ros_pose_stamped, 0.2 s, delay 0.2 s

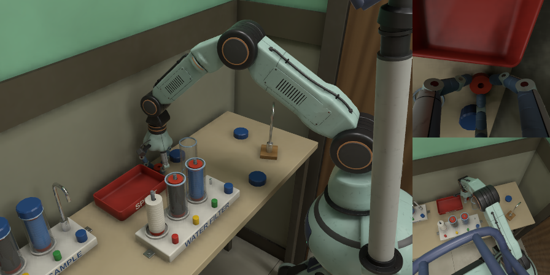R 563 -71 834, 7 -2 -100, 75 -66 6, 34, tips 0 -27 144, 22 12 144, -21 12 143. Base. Camera 66 868 1619, 27 -80 -54, -95 -31 -2
pose: {position: {x: 0.5632, y: -0.0713, z: 0.8339}, orientation: {x: 0.911, y: 0.410, z: 0.027, w: 0.021}}
gripper: {position: 0.0345}
thumb: {thumb_x: 0.0000, thumb_y: -0.0266, thumb_z: 0.1440}
index: {index_x: 0.0216, index_y: 0.0123, index_z: 0.1436}
middle: {middle_x: -0.0211, middle_y: 0.0120, middle_z: 0.1435}
base: {forward: 0.0000, left: 0.0000, turn_left: 0.000}

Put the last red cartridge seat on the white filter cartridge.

pose: {position: {x: 0.5631, y: -0.0714, z: 0.8332}, orientation: {x: 0.911, y: 0.410, z: 0.027, w: 0.023}}
gripper: {position: 0.0197}
thumb: {thumb_x: 0.0000, thumb_y: -0.0235, thumb_z: 0.1452}
index: {index_x: 0.0179, index_y: 0.0101, index_z: 0.1438}
middle: {middle_x: -0.0176, middle_y: 0.0106, middle_z: 0.1437}
